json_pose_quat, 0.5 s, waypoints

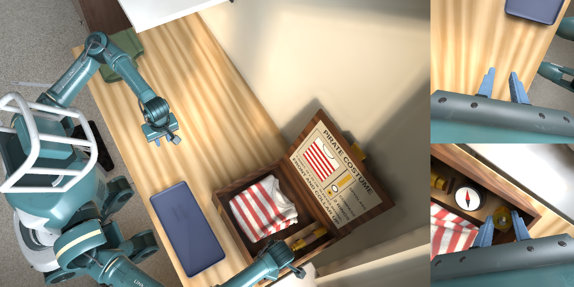R 498 -491 72, 0 0 -100, -71 -70 0, 34. L 381 28 163, 1 0 -100, -100 1 -1, 28. Base. Camera 221 -516 1284, 25 36 -90, 87 -48 5
{"right": {"position": [0.498, -0.491, 0.072], "rotation": [0.001, -0.923, 0.385, 0.002], "gripper": 0.034}, "left": {"position": [0.381, 0.028, 0.163], "rotation": [0.002, -0.705, 0.709, -0.004], "gripper": 0.028}, "base": [0.000, 0.000, 0.000]}

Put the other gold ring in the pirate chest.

{"right": {"position": [0.502, -0.485, 0.138], "rotation": [-0.003, -0.930, 0.365, -0.028], "gripper": 0.043}}
